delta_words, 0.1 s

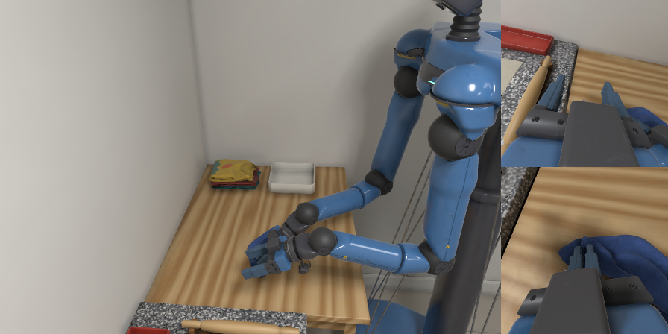R -4 913 1005, -69 71 -18, -25 0 97, 9. L -39 781 850, -90 42 12, 13 0 99, 71. Base. Camera 937, -2 48 88, 100 5 0

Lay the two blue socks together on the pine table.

R right 1 down 1 near 5 tipaway 0 open 22 L right 0 B500500500
